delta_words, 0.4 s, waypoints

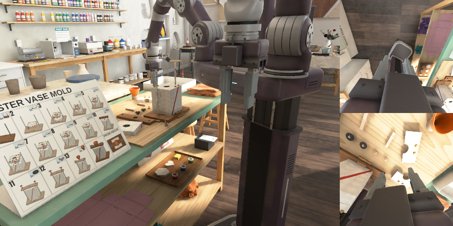R -101 305 1384, 1 100 -1, -24 1 97, 64. L 139 151 495, 0 100 1, -76 0 65, 42. Base. Camera 1307, -1 34 94, 100 3 0

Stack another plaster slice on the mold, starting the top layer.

R left 30 down 79 away 50 cw 15 L tipaway 0 B500500500
